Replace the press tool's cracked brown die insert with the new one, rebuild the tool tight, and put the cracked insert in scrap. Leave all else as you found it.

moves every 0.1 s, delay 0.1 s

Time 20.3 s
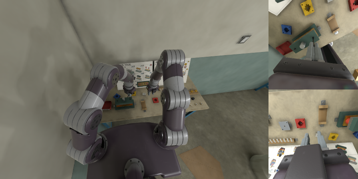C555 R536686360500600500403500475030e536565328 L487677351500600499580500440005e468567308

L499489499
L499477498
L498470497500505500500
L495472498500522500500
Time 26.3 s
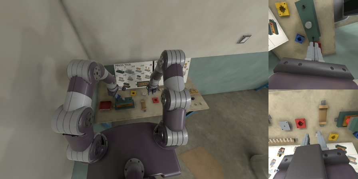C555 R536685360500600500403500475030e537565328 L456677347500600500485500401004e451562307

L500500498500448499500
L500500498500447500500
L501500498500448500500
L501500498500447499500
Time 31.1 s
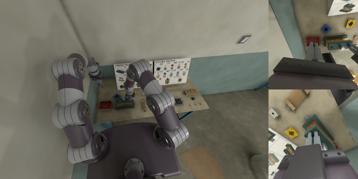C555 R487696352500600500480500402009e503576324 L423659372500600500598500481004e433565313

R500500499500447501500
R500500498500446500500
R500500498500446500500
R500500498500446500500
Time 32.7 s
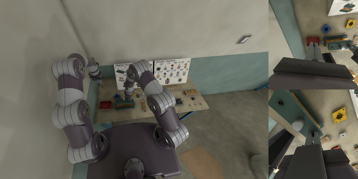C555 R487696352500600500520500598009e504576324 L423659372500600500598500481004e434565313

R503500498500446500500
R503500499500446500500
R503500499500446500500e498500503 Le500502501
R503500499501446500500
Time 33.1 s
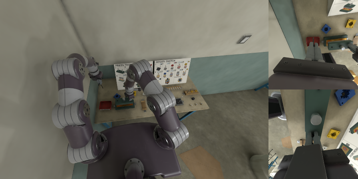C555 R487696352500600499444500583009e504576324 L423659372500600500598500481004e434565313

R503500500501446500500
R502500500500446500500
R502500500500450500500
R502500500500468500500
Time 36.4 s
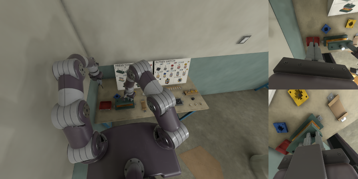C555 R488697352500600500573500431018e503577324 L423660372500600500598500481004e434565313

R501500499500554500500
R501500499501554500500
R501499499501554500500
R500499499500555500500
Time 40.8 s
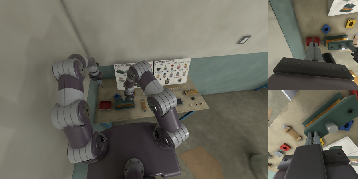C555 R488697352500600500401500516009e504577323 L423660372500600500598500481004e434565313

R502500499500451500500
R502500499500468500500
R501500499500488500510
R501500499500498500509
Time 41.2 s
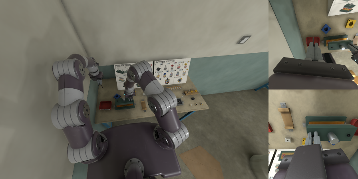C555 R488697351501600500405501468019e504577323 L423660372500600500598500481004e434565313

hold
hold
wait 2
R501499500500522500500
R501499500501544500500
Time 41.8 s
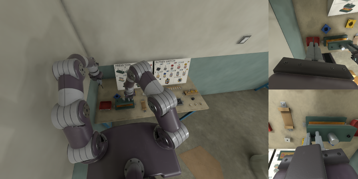C555 R488697352501600500404501472018e504577323 L423660372500600500598500481004e434565313

R501499499501553500500
R501499498500552500500
R501499499500553500500
R501499499500552500500
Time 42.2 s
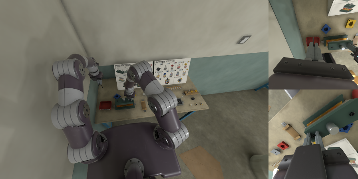C555 R488697352500600500416500554018e504577323 L423660372500600500598500481004e434565313

R501499499501553500500
R501500499500553499500
R500500499500553499500
R500499499500552500500
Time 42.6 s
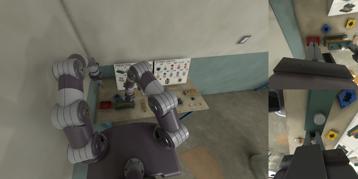C555 R488697352501600500469500595018e504578323 L423660372500600500598500481004e434565313

R501499499501552500500
R501499499501553500500
R501499499500553500500
R501499499500553500500
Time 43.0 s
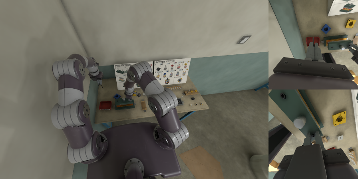C555 R488697352501600500544499590018e504578323 L423660372500600500598500481004e434565313

R501499499500553500500
R500499499500553500500
R501499499500553500500
R501500499500553500500
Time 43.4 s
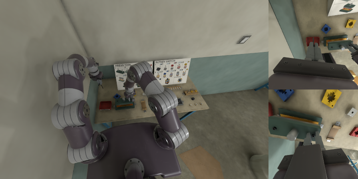C555 R488697352501600500595499532018e504578323 L423660372500600500598500481004e434565313

R501500499501552500500
R500499499500552500500
R500499499500553500500
R501499499500553500500
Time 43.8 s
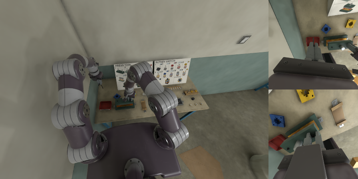C555 R488697352500600499590499457018e504578323 L423660372500600500598500481004e434565313

R501499499501553500500
R501499499501553500500
R501499499500552500500
R501499499500552500500
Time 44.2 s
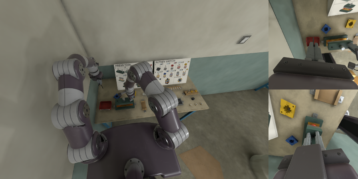C555 R488697352500600500534500406018e504578323 L423660372500600500598500481004e434565313

R500499499500553499500
R500499499500549499500
R500499499501531500500
R501500499
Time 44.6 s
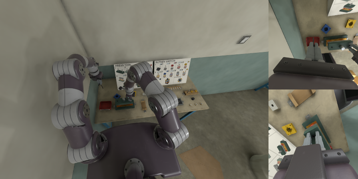C555 R488697352500600500461500408018e504578323 L423660372500600500598500481004e434565313

hold
R501499499500500500482
hold
hold
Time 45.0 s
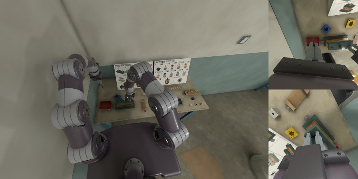C555 R488697352500600500459500409009e504578323 L423660372500600500598500481004e434565313

hold
R501499499500496500500
R501499499500478500500
R501499499500459500500
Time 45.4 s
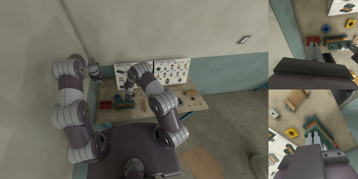C555 R488697352500600500465500406009e504578323 L423660372500600500598500481004e434565313

R501499499500450500500
R500499499499448500500
R500499498499447500500
R501499498499447501500
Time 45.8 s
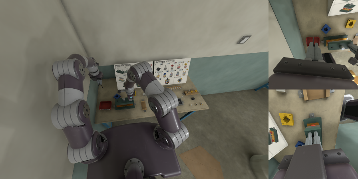C556 R488697352501600500537499407009e504578322 L423660372500600500598500481004e433565313

R501499498499448501500
R501499498500448500500
R501499498500447500500
R501499498499447500500
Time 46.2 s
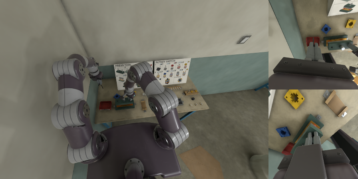C556 R488697352501600500591500460009e504578322 L423660372500600500598500481004e434565313

R501499498499448500500
R502499498499448500500
R502499498500447500500
R502499498500447500500
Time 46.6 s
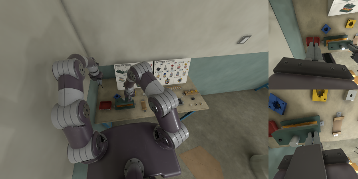C556 R488697352501600500594500535009e504578322 L423660372500600500598500481004e434565313

R502499498499447500500
R502499498499447500500
R502499498500447500500
R503500498500447500500
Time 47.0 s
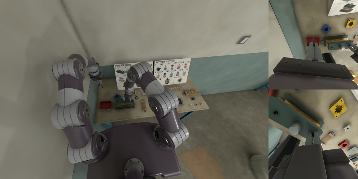C556 R487697352500600500542500591009e504578322 L423660372500600500598500481004e434565313

R503500498500448500500
R503500499500447500500
R503500499500448499500
R503500499500447500500
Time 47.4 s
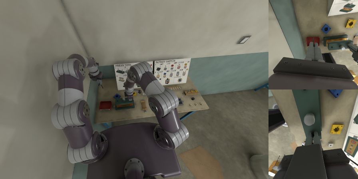C555 R488697352500600500466500594009e504578322 L423660372500600500598500481004e434565313

R503500499500447500500e498499504 Le500502501
R502500499500448500500
R502500499500448500500
R502500500500448500500
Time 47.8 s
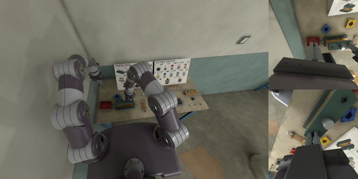C555 R487698352500600500406500535009e504578323 L423660372500600500598500481004e434566313

R502500500500447500500
R502500500500451500500
R502500500500469500500
R501500500500489500510
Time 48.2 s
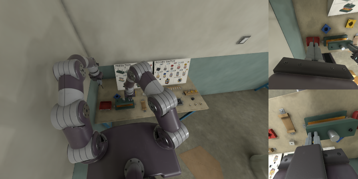C555 R488698352500600500404500473009e504578323 L423660372500600500598500481004e434566313

hold
hold
R501499499
hold
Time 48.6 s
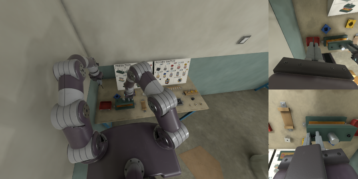C556 R488698352500600500405500469019e504578323 L423660372500600500598500481004e434566313

hold
R501499499
hold
hold
R501499499500522500500
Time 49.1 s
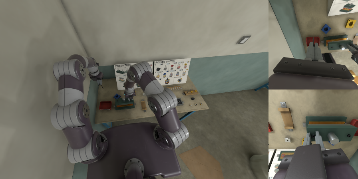C555 R488698352500600500404500472019e504578323 L423660372500600500598500481004e434566313

R501499499501546500500
R501499499501556500500
R500499499500556500500
R500499499500557500500
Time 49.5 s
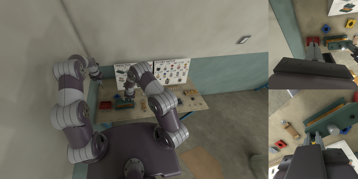C555 R488698352500600500409500541019e504578323 L423660372500600500598500481004e434566313

R501499499500556499500
R501499499500557499500
R501500499501556500500
R501500499501556500500
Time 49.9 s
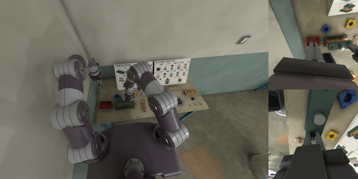C555 R488698352501600500469500595019e504578323 L423660372500600500598500481004e434566313

R501499499500556500500
R501499499500557500500
R501499499500556500500
R501499499500556500500
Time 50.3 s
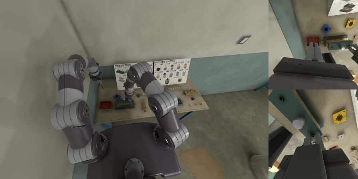C555 R488698352501600500558500581019e504578323 L423660372500600500598500481004e434566313

R501499499500557500500
R501500499500556500500
R500500499500556500500
R500499499500557500500
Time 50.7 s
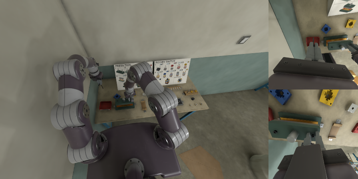C555 R488698352501600500597500522019e504578323 L423660372500600500598500481004e434566313

R500499499500556499500
R501499499501556499500
R501499499501556500500
R501499499501556500500
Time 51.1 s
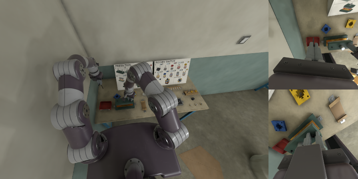C555 R488698352501600500582499443019e504578323 L423660372500600500598500481004e434566313

R501499499500556500500
R500499499500556500500
R500499499501556500500
R501499499501556500500
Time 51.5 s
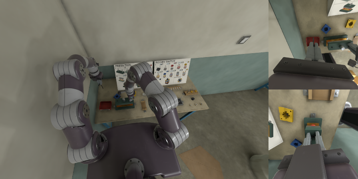C555 R488698352501600499513499401019e504578323 L423660372500600500598500481004e434566313

R501499499501553500500
R501499499500533500500
R500499499500512500500
hold
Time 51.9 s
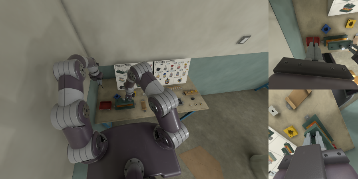C555 R488698352500600500464500407019e504578323 L423660372500600500598500481004e434566313

R501500499500500500481
hold
hold
R501499499
R501499499500496500500
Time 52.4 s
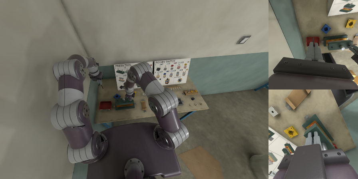C555 R488698352500600500463500407009e504578323 L423660372500600500598500481004e434566313

R501499499500477500500
R501499499500456500500
R501499499500446500500
R501499499500443501500
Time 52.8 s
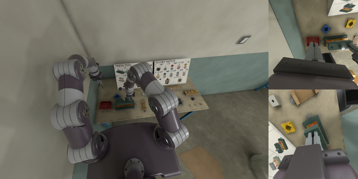C555 R488698352501600500506500400009e504578323 L423660372500600500598500481004e434566313

R501499498499443501500
R501499498499444500500
R501499498500444500500
R501499498500444500500
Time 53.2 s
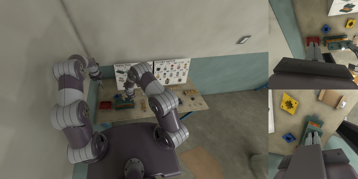C556 R488698352500600500578500437009e504578322 L423660372500600500598500481004e434566313

R501499498500444500500
R502499498499444500500
R502499498499444500500
R502500498499444500500
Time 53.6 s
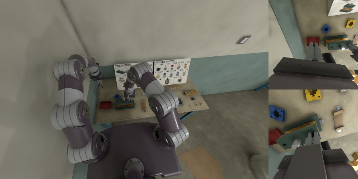C556 R488698352500600500597500525009e504578322 L423660372500600500598500481004e434566313

R502500498500444500500
R502500498500443500500
R502500498500443500500
R502500498500444499500
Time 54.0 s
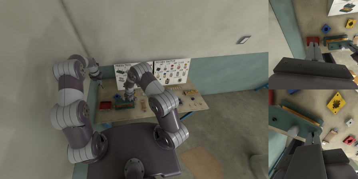C555 R487698352500600500556500583009e504578322 L423660372500600500598500481004e434566313

R502500498500443499500
R502500499499443500500
R502500499499444500500
R502500499500444500500
